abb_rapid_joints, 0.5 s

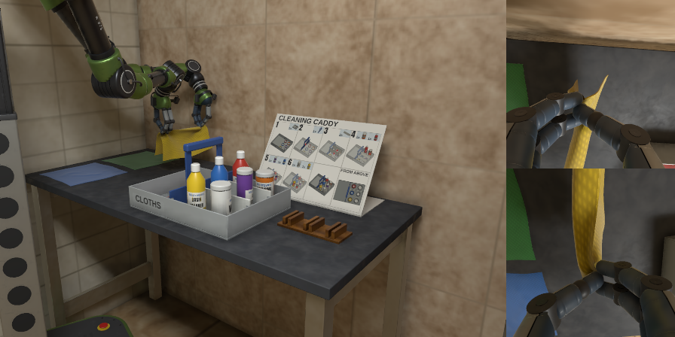R joints -39 20 77 37 -83 110, 453 170 185, 0 0 -100, 33 -94 0, 0, tips 0 5 141, 12 14 146, -12 11 142. L joints 7 28 66 39 -84 102, 655 219 183, 0 0 -100, 33 -94 0, 0, tips 0 -10 139, 12 -17 145, -12 -14 144. Torso joints 838. Base. Camera -113 -1447 489, 50 82 -26, 85 -52 0
T_ROB_R: MoveAbsJ [-39.4,20.2,77.5,37.4,-83.4,110.2], vmax, fine, tool0;
T_ROB_R: g_MoveTo 0.0;
T_ROB_R: Set_thumb [0.0,5.1,141.0];
T_ROB_R: Set_index [11.5,14.4,145.9];
T_ROB_R: Set_middle [-11.5,10.9,142.4];
T_ROB_L: MoveAbsJ [6.6,27.8,65.7,38.9,-84.4,102.1], vmax, fine, tool0;
T_ROB_L: g_MoveTo 0.0;
T_ROB_L: Set_thumb [0.0,-10.0,139.3];
T_ROB_L: Set_index [11.5,-17.0,145.3];
T_ROB_L: Set_middle [-11.5,-13.5,144.4];
Set_torso [838.0];
Set_base [0.0,0.0,0.0];

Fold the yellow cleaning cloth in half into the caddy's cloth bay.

T_ROB_R: MoveAbsJ [-39.4,10.6,90.1,37.2,-85.8,112.1], vmax, fine, tool0;
T_ROB_R: Set_thumb [0.0,21.5,128.6];
T_ROB_R: Set_index [11.5,-6.6,136.9];
T_ROB_R: Set_middle [-11.5,3.0,138.8];
T_ROB_L: MoveAbsJ [3.0,19.1,78.3,38.1,-85.2,107.5], vmax, fine, tool0;
T_ROB_L: Set_thumb [0.0,-21.7,130.0];
T_ROB_L: Set_index [11.5,-1.2,139.0];
T_ROB_L: Set_middle [-11.5,1.1,138.2];
Set_base [0.0,0.1,0.0];
